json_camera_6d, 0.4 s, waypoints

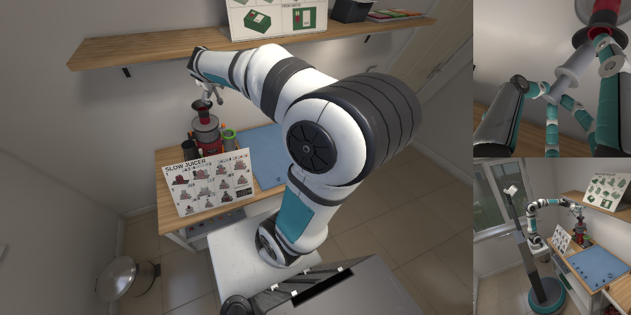R -107 -331 679, -5 -29 95, -86 -47 -19, 23, tips 0 -19 145, 89 -29 145, 11 16 145, -12 16 146, -100 -33 140. Base. Head -20 52. Camera 856, 0 -62 -79
{"arm": {"position": [-0.107, -0.331, 0.679], "rotation": [-0.507, 0.831, 0.230, -0.860, -0.472, -0.192], "gripper": 0.023, "thumb": [0.000, -0.019, 0.145], "index": [0.089, -0.029, 0.145], "middle": [0.011, 0.016, 0.145], "ring": [-0.012, 0.016, 0.146], "little": [-0.100, -0.033, 0.140]}, "base": [0.000, 0.000, 0.000], "head": [-0.349, 0.907]}

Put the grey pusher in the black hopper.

{"arm": {"position": [-0.172, -0.331, 0.709], "rotation": [-0.068, 0.983, 0.173, -0.997, -0.060, -0.049], "gripper": 0.008, "thumb": [0.000, 0.009, 0.125], "index": [0.089, -0.029, 0.145], "middle": [-0.005, -0.004, 0.128], "ring": [0.005, -0.007, 0.128], "little": [-0.100, -0.033, 0.140]}, "base": [0.000, 0.000, 0.000], "head": [-0.348, 0.907]}
